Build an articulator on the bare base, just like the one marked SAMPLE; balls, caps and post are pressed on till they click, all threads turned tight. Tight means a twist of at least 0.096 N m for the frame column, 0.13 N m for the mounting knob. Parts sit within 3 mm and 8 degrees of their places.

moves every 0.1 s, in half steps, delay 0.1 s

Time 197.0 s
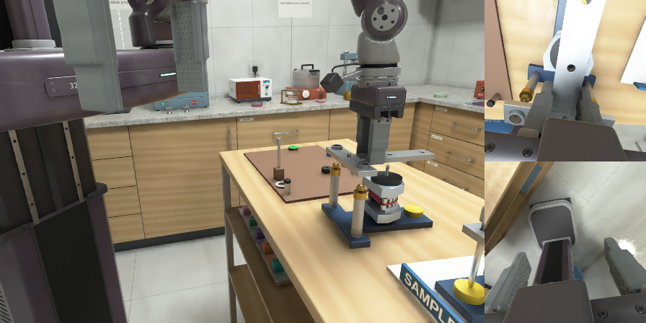C519 R482504317501600500455500410094e441392330 L554546390500600500510500400031e521429402

L497508501
L497508501
L497506501
L497506501
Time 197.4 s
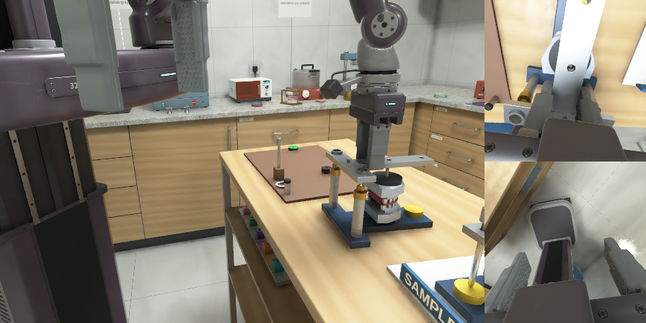C519 R482504317501600500455500410094e441392330 L554548390500600500509500400031e522431401

L498508499
L500508500
L500506500
L497506501
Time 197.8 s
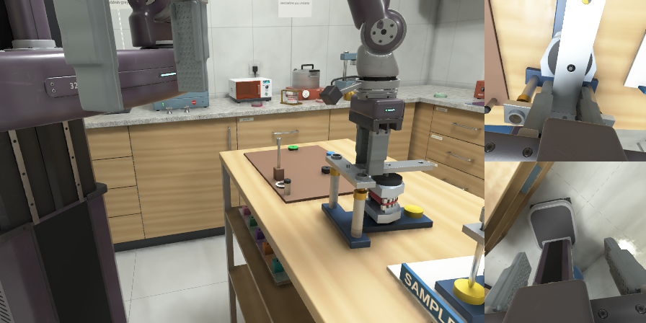C519 R482504317501600500455500410094e441392330 L555551390500600500509500400031e523432401

L496506500
L497506501
L498508499
L498506499
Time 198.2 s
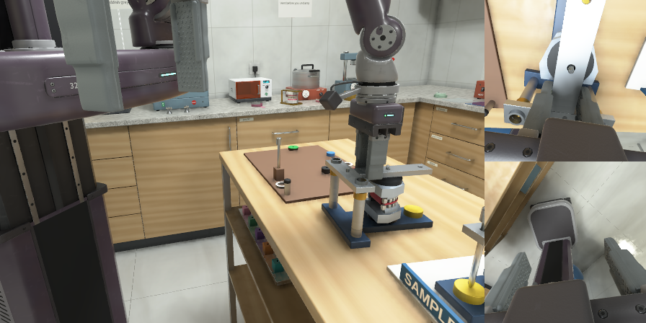C519 R482504317501600500455500410094e441392330 L554553390500600500509500400031e523434401

hold
L497496501
hold
hold
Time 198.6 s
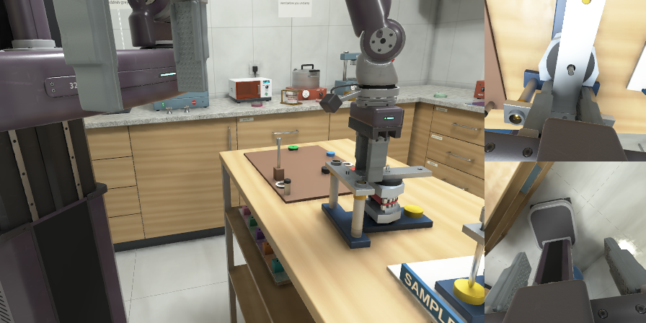C519 R482505317501600500455500410094e441392330 L554553390500600500509500400031e523434401

hold
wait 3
L498498499500500500510
L498500499
hold
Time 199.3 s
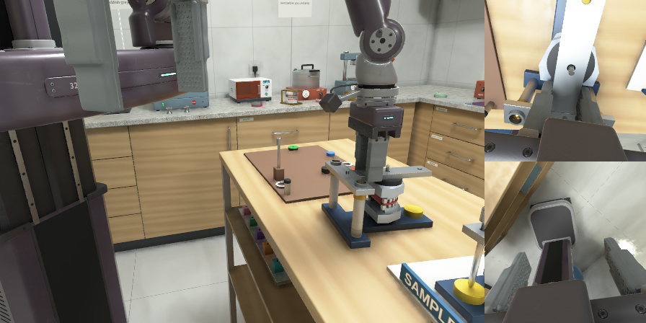C519 R482504317501600500455500410094e441392330 L554553390500600500509500400041e523434401

hold
L497490503
L494472508
L483462525
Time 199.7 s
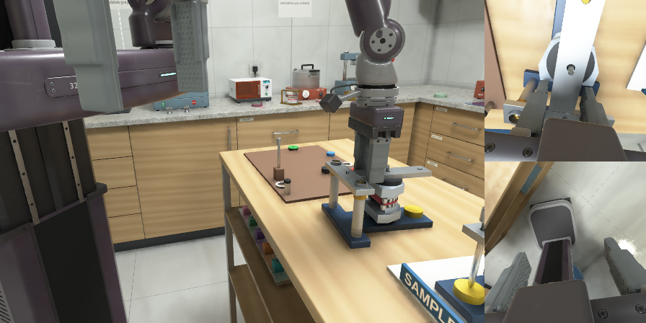C519 R482505317501600500455500410094e441392330 L554552390500600500509500400041e522432402

L465464550
L455474570500500500496
L450484581
L448492584
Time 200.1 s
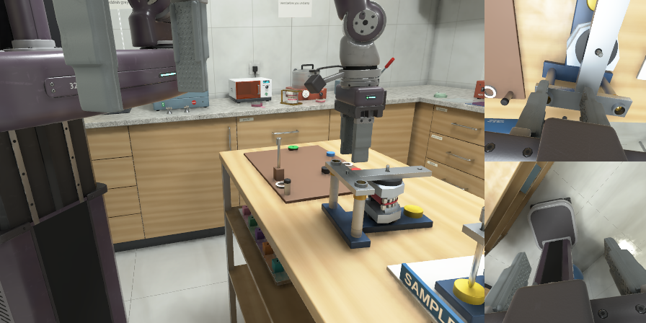C519 R482505317501600500455500410094e441392330 L548546400500600500509499400037e519425408

L449494582
L446496584502498501496
L444496583
L446494584
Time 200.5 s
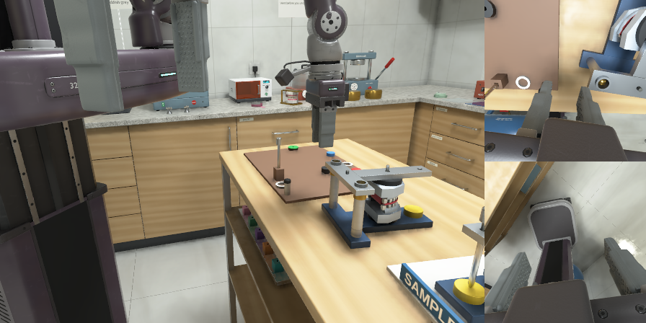C519 R482505317501600500455500410094e441392330 L536544420500600499509499400033e514420422

L446496585
L447498582502500501497
L449500576
L457506564
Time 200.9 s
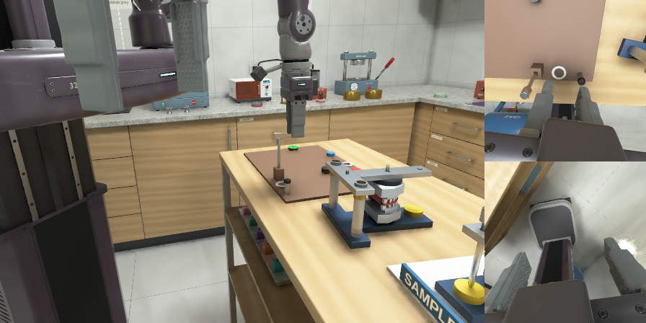C519 R482504317501600500455500410094e441392330 L525544437500600499509499400030e508418436

L469510546
L480510526
hold
hold
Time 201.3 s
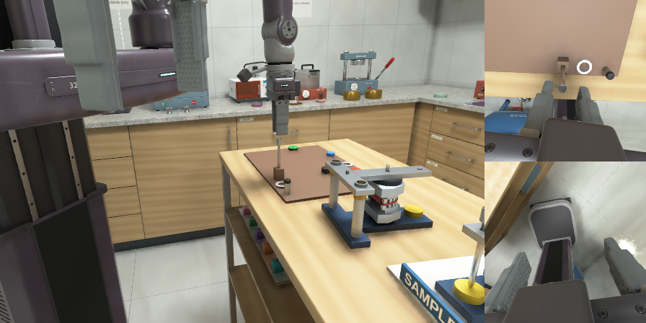C519 R482504317501600500455500410094e441392330 L520545446500600499509499400030e507420441

L497500501502500501500
hold
L498498499
hold
